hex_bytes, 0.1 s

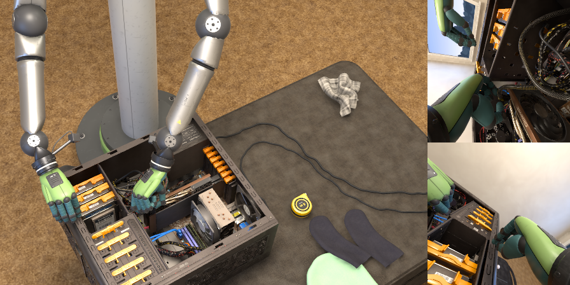R -290 1532 820, 25 90 -37, 47 -44 -76, 0, tips 11 46 121, 22 49 125, 3 54 126, -13 51 122, -27 53 110. L -87 1596 868, 27 83 -48, 87 0 50, 7, tips 17 -31 106, 18 -63 107, 6 -44 74, -10 -40 66, -21 -39 59. Camera 2211, 4 82 57, 100 -5 0

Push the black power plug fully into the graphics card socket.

800800800800800800FFF8008008008008008008008008008008008008008008007F97FE8028137EC804FA17FE80280C7FB80381080080780F8017FC810800800800
